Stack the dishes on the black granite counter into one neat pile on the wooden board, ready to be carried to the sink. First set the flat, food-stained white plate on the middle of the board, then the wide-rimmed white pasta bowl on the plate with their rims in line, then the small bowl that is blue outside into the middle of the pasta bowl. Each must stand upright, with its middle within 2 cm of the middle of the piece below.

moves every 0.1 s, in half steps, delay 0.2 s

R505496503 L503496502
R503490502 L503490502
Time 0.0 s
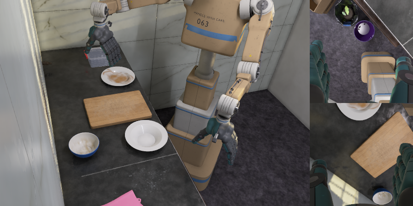C540 R444723615501600500591499459156t500404681i543593684m514593684r486593684l457593684e467678693 L593762487500600500409500542157t500597680i543407683m514407683r486407683l457407683e635698559

R503476502e502494485 L503476502e492470495
R502460504e502476485 L505462503e492454495
R502450504e502468485 L505452503e490444494
R504454505e504472483 L504454505e490444494
R503464502e505478484 L503464502e488446492
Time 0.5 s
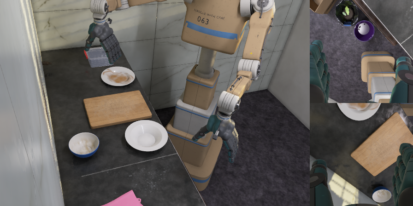C540 R444718615501600500591499459156t500404681i543593684m514593684r486593684l457593684e467674693 L593756486500600500409500542157t500597680i543407683m514407683r486407683l457407683e635694559

R503480502e505494484 L502480501e488462492
Le490480494
hold
hold
hold
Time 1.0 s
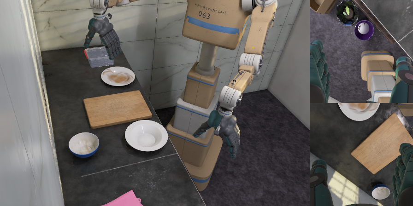C540 R444713615501600500591499459156t500404681i543593684m514593684r486593684l457593684e467667693 L593751487500600501409500542157t500597680i543407683m514407683r486407683l457407683e635687559

R507492512499484502500t500501500i500499500m500499500r500499500l500499500
R510492521496468502500t500507500i500493500m500493500r500493500l500493500
R511492528496458500500t500511500i500488500m500488500r500488500l500488500
R513496535498452496500t500511500i500489500m500489500r500489500l500489500 L504496505
R514500537499450494500t500510499i500489500m500489500r500489500l500489500
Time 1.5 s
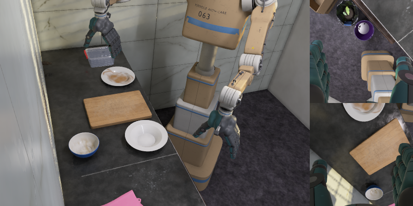C540 R445712618500600499597499474156t500407681i543589684m514589684r486589684l457589684e467664697 L593751486500600501409500542157t500597680i543407683m514407683r486407683l457407683e635687559

R516504539499448494500t500509499i500489500m500489500r500489500l500489500
R516508541498450492500t500510499i500489499m500489499r500489499l500489499
R517512544498450489500t500510499i500490499m500490499r500490499l500490499
R517514548496450488500t500511500i500489500m500489500r500489500l500489500
R519518552494450487500t500511500i500488500m500488500r500488500l500488500
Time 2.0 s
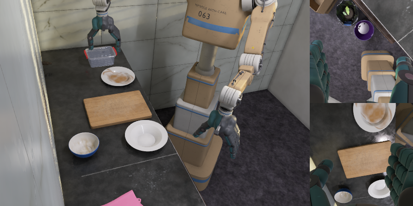C540 R449714627507600499597493522123t500422681i543571684m514571684r486571684l457571684e467652708 L593751487500600501409500542157t500597680i543407683m514407683r486407683l457407683e635687559

R519524555494452484500t500511500i500488500m500488500r500488500l500488500
R520528558492452483500t500511500i500488500m500488500r500488500l500488500
R522532562490452482500t500511500i500488500m500488500r500488500l500488500
R523536564486454481500t500511500i500488500m500488500r500488500l500488500
R526540567482458484500t500511500i500488500m500488500r500488500l500488500
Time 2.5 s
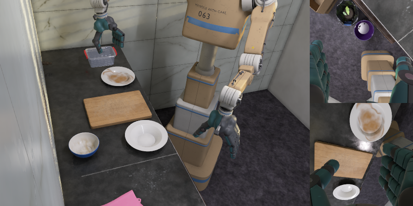C540 R453722641521598499575484564093t500436681i543555684m514555684r486555684l457555684e469639717 L593751487500600501409500542157t500597680i543407683m514407683r486407683l457407683e635687559

R525542568479460484500t500511500i500488500m500488500r500488500l500488500
R525542568475464487500t500512500i500488500m500488500r500488500l500488500
R526544567474468488500t500512500i500488500m500488500r500488500l500488500
R526546567471474493500t500512500i500488500m500488500r500488500l500488500
R527548565469478497500t500512500i500488500m500488500r500488500l500488500
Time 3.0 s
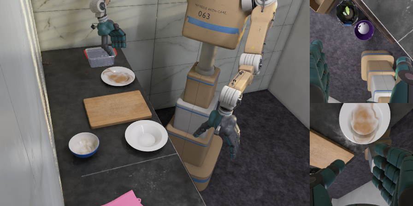C540 R459735658537593491544491589062t500450681i543537684m514537684r486537684l457537684e472630724 L593751487500600501409500542157t500597680i543407683m514407683r486407683l457407683e635687559

R527550565466484502500t500512500i500489500m500489500r500489500l500489500
R527552562465490506500t500513500i500495500m500495500r500495500l500495500
R525552561464496512500t500513500i500496500m500496500r500496500l500496500
R526552559461502516500t500506500i500499500m500499500r500499500l500499500
R526554559463510521500t500505498i500496499m500496499r500496499l500496499
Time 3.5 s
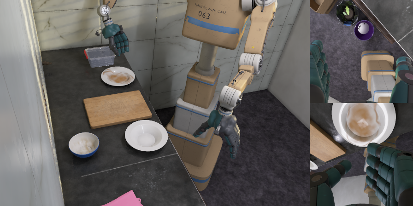C540 R465753675538586465529525592030t500467681i543523684m514523684r486523684l457523684e481634738 L593751487500600501409500542157t500597680i543407683m514407683r486407683l457407683e635686559

R526558557466516528500t500503500i500499500m500499500r500499500l500499500
R526558552470522533500t500503499
R525560549475526536500t500508498i500498499m500498499r500498499l500498499
R523562546481528540500t500502500i500501500m500501500r500501500l500501500
R522562540489530540500t500501500i500499500m500499500r500499500l500499500
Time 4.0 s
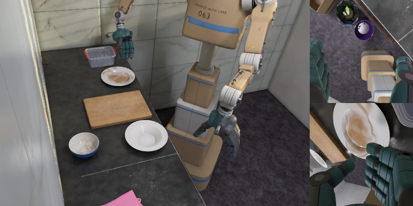C540 R471770689507576436531560574022t500473680i543521683m514521683r486521683l457521683e506651758 L594751487500600501409500542157t500597680i543407683m514407683r486407683l457407683e635686558

R519556533495526535500t500504499i500498500m500498500r500498500l500498500
R514546523502518527500t500499500i500501500m500501500r500501500l500501500
R507526512504510517500t500504500i500499500m500499500r500499500l500499500
R504506505t500500501i500502500m500502500r500502500l500502500
hold
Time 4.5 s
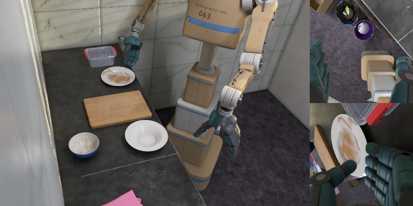C540 R474783697474570434526571565019t500475679i543520683m514520683r486520683l457520683e529666764 L594751487500600501409500542157t500597680i543407683m514407683r486407683l457407683e634686558

hold
hold
hold
hold
R504492500
hold
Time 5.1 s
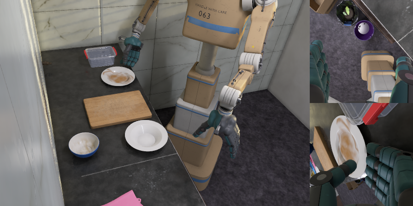C540 R474784697473570434526571565020t500475680i543521683m514521683r486521683l457521683e531667764 L593751487500600501409500542157t500597680i543407683m514407683r486407683l457407683e634686558

hold
hold
R502500501
R503504499
R502506497
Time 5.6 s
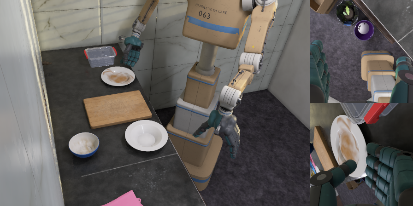C540 R474783697473570434526571565020t500475680i543521683m514521683r486521683l457521683e531667764 L594751487500600501409500542157t500597680i543407683m514407683r486407683l457407683e634686558

R502506497501500498500
R501508498
R501508498
R501506498
R501506498
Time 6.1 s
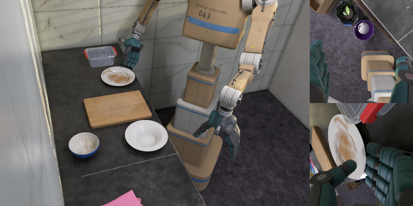C540 R474786696474571435527571566020t500475680i543521683m514521683r486521683l457521683e531670763 L594751487500600501409500542157t500597680i543407683m514407683r486407683l457407683e634686558

R501508498
R503508499
R502508501
R502508501
R503508502
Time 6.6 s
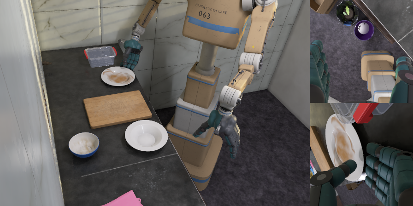C540 R474789695474571435527571566020t500475680i543521683m514521683r486521683l457521683e532673762 L593751487500600501409500542157t500597680i543407683m514407683r486407683l457407683e634686558

R503508502
R502506501
R502496501i500501501m500501501r500501501l500501501
hold
hold
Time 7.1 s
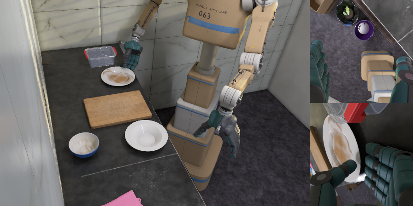C540 R474791696474571435527570566018t500475680i543520682m514520682r486520682l457520682e533675761 L594751487500600501409500542157t500597680i543407683m514407683r486407683l457407683e634686558

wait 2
Ri500501500m500501500r500501500
R500496496
R495498485i500502500m500502500
R490498475
R489498472
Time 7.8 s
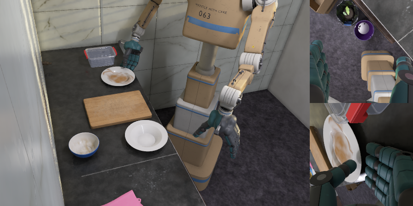C540 R474791695474571435527570566020t500475680i543521683m514521683r486521683l457521683e532674761 L594751487500600501409500542157t500597680i543407683m514407683r486407683l457407683e634686558

R493500474
R494500480i500502501
R495498485t500504500i500497501m500501501l500497501
R498498492t500505500l500496500
R500500496i500496500m500501500l500496500
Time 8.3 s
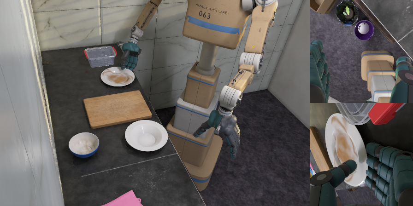C540 R471791689474571435527570566019t500476680i543521683m514521683r486521683l457521683e530677759 L594751487500600501409500542157t500597680i543407683m514407683r486407683l457407683e634686558

Rt500505500i500495500l500495500
Rt500505500
Rt500505500
Rt500505500i500496500l500496500
Rt500505500i500496500l500496500
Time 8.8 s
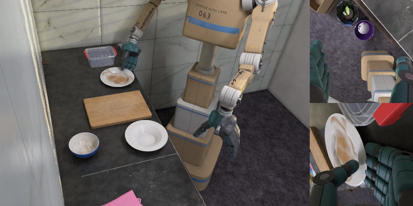C540 R471791688474571435527570566011t500482680i543519683m514519683r486519683l457519683e530677759 L594751487500600501409500542157t500597680i543407683m514407683r486407683l457407683e634686558

Rt500505500
Rt500505500i500501500l500501500
Rt500503499i500499500m500499500r500499500l500499500
Rt500508496i500496499m500496499r500496499l500496499
Rt500514492i500493498m500493498r500493498l500493498
Rt500516491i500492497m500492497r500492497l500492497
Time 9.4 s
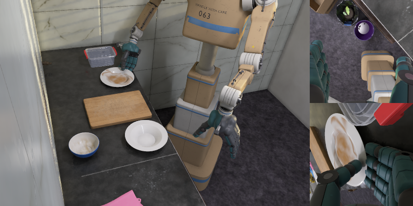C540 R471791688474571435527570566003t500489680i543518683m514518683r486518683l457518683e530677759 L594751487500600501409500542157t500597680i543407683m514407683r486407683l457407683e634686558

Rt500514492i500492497m500492497r500492497l500492497
Rt500512494
Ri500493498m500492498r500492498
hold
hold
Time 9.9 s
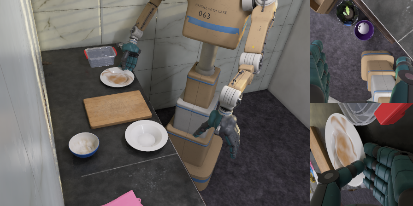C540 R471791688474571434527571566000t500494677i543515682m514515682r486515682l457515682e530677759 L594751487500600501409500542157t500597680i543407683m514407683r486407683l457407683e634686558

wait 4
R503492502488500504500
R503484502475500510500
R502480504467500515500
R502478504464500515500
R502478504465502513500
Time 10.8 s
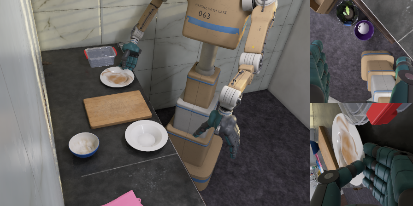C540 R471789688471561426523579556000t500493677i543514682m514514682r486514682l457514682e532679758 L593751487500600501409500542157t500597680i543407683m514407683r486407683l457407683e634686558

R503478502465502513500
R503478502465500513500
R503476502464500515500
R504472500464500515500
R503464499465500513500
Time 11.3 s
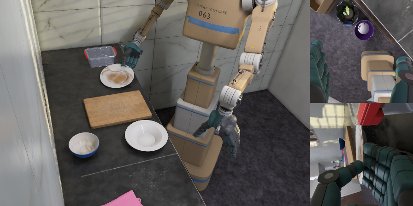C540 R471783689464527411510596525000t500492677i543514682m514514682r486514682l457514682e535693749 L593751487500600501409500542157t500597680i543407683m514407683r486407683l457407683e634686558

R502448497468500513500
R504434490471500512500
R505434458479496508500
R505444422488492504500
R502464400496490502500
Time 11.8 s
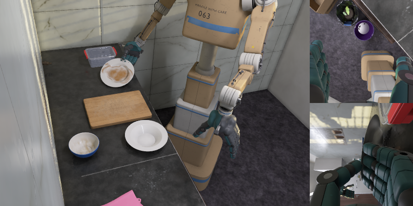C540 R471771687463501407500600501000t500489679i543515683m514515683r486515683l457515683e534697744 L593751487500600501409500542157t500597680i543407683m514407683r486407683l457407683e634686558

R503484395497490501500
R503494395497490501500
R503496395497488501500t500518491m500494498r500494498
R504496393497488501500
R504496393499490502500
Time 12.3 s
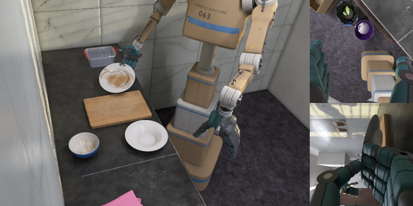C540 R471766657472498404500600498000t500489679i543515683m514515683r486515683l457515683e533699742 L593751487500600501409500542157t500597680i543407683m514407683r486407683l457407683e634686558

R504496393499490502500
R503496395497488501500
R503500395497488501500
R503506398499490502500
R504512408499492502500
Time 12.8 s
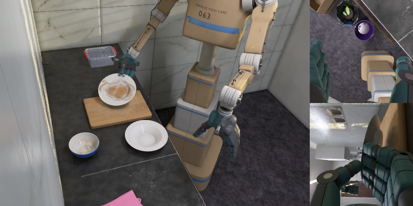C540 R471766630481497402500600497000t500489679i543515683m514515683r486515683l457515683e529706733 L594751487500600500409500542157t500597680i543407683m514407683r486407683l457407683e635686559

R503512424497492501500
R504506457
hold
hold
hold
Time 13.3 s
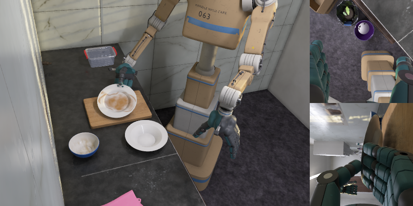C540 R472769611487497401500600497000t500489679i543515683m514515683r486515683l457515683e525714717 L593751487500600501409500542157t500597680i543407683m514407683r486407683l457407683e635687559

hold
hold
R501494498
hold
hold
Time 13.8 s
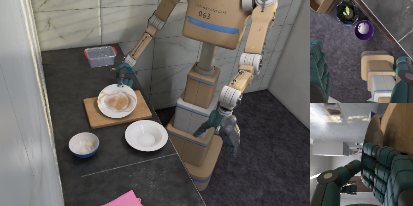C540 R472769611487497401500600497001t500489679i543515683m514515683r486515683l457515683e525713717 L593751487500600501409500542157t500597680i543407683m514407683r486407683l457407683e635686559

hold
R505508508507500500500
R504522512520498498500
R504524512528498497500
R503520507530500498500
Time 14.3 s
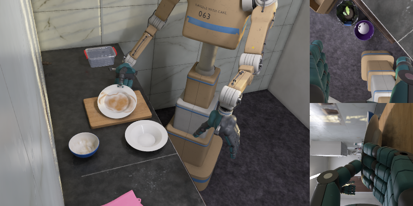C540 R472771612488502401500600502000t500489679i543515683m514515683r486515683l457515683e525713718 L593751487500600501409500542157t500597680i543407683m514407683r486407683l457407683e635687559

R502518504531500496500
R502516501531500496500i500492497l500492497
R500514500533500497500
R501512498531500496500
R501510498530500498500
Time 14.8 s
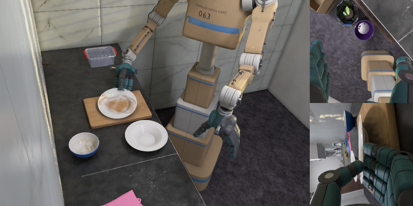C540 R472778613489532406504595532000t500493678i543514682m514514682r486514682l457514682e525709725 L593751487500600501409500542157t500597680i543407683m514407683r486407683l457407683e635686559

R502512501533500497500t500510495i500495498l500494497
R502510501531500496500t500504498i500498499m500498499r500498499l500498499
R500510500531500496500t500499500i500501500m500501500r500501500l500501500
R500510500531500496500t500498500i500501500m500501500r500501500l500501500
R498508499530502498500t500497500i500502500m500502500r500502500l500502500
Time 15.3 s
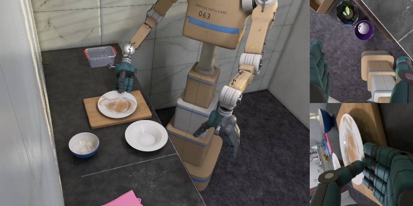C540 R472783612491560421507580560000t500493677i543515683m514515683r486515683l457515683e521707727 L593751487500600501409500542157t500597680i543407683m514407683r486407683l457407683e635686559

R500504500520502498500i500502500m500502500r500502500l500502500
R502500501t500493501i500504500m500504500r500504500l500504500
Rt500487502m500505500r500505500
Rt500488502i500501500m500506500r500506500l500501500
Rt500491502m500505500r500505500
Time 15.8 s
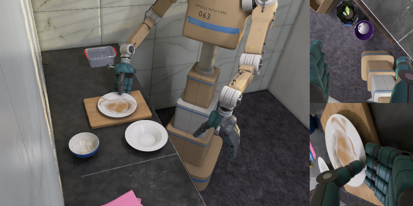C540 R472785612491571430509570571007t500487678i543520683m514520683r486520683l457520683e519707725 L593751487500600501409500542157t500597680i543407683m514407683r486407683l457407683e635687559

Rm500505501r500505501l500498501
Rm500505501r500505501
R502500504t500498501m500506501r500506501
Rt500498501l500497501
Rl500496501
Ri500497501m500506501r500506501
Rm500507501r500507501
R504500509502500501500l500495501
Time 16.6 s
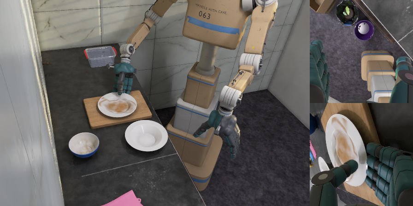C540 R472785612491571430509570570017t500478680i543521683m514521683r486521683l457521683e519707725 L593751487500600501409500542157t500597680i543407683m514407683r486407683l457407683e635686559

R504502524i500496500
R505502537503500499500i500496500m500508500r500508500
R506498546i500498500l500494500
R508486550502500501500t500497500i500501500m500511500r500511500l500496500
R511462554m500507500r500512500
R514438542501496503500t500495500i500502500r500508500l500501500
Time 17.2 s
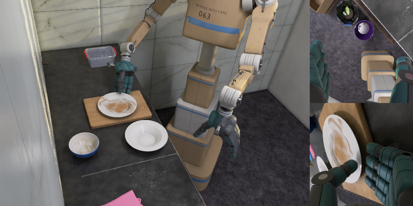C540 R472785618492572431509569571017t500478680i543521684m514521684r486521684l457521684e519704729 L593751487500600501409500542157t500597680i543407683m514407683r486407683l457407683e635686559

R520426506500486507500m500502500r500503500
R531426466500478512500m500499500r500501500l500499500
R541440436498478515500m500499500r500499500l500499500
R548456421496482514500
R554468416495488508500
